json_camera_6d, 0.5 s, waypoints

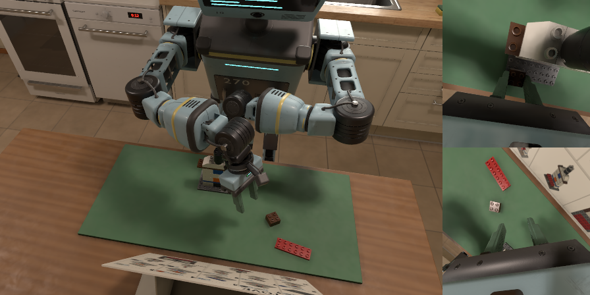R 68 141 853, 18 79 58, -67 53 -52, 46. L 39 52 1043, -5 85 52, -99 -11 10, 31. Base. Camera 843, 1 -69 -72
{"right": {"position": [0.068, 0.141, 0.853], "rotation": [0.721, 0.297, -0.626, -0.669, 0.532, -0.519], "gripper": 0.046}, "left": {"position": [0.039, 0.052, 1.043], "rotation": [-0.139, 0.513, -0.847, -0.989, -0.111, 0.095], "gripper": 0.031}, "base": [0.000, 0.000, 0.000]}

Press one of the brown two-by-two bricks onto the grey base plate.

{"right": {"position": [0.068, 0.143, 0.852], "rotation": [0.719, 0.294, -0.629, -0.671, 0.529, -0.519], "gripper": 0.046}, "left": {"position": [0.033, 0.060, 1.041], "rotation": [-0.139, 0.512, -0.848, -0.989, -0.114, 0.093], "gripper": 0.016}, "base": [0.000, 0.000, 0.000]}
